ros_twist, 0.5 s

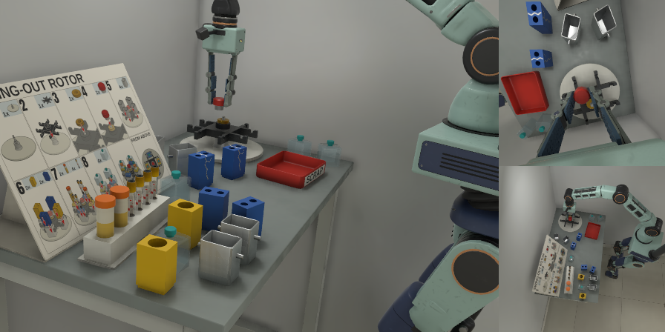R 671 58 170, -1 0 -100, 97 23 -1, 34. Base. Camera -206 1130 468, 55 -77 -33, -79 -60 9

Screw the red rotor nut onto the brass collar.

twist: {linear: {x: 0.052, y: -0.105, z: -0.043}, angular: {x: 0.00, y: 0.00, z: 0.00}}
gripper: {position: 0.025}
cmd_vel: {linear: {x: 0.000, y: 0.000}, angular: {z: 0.000}}
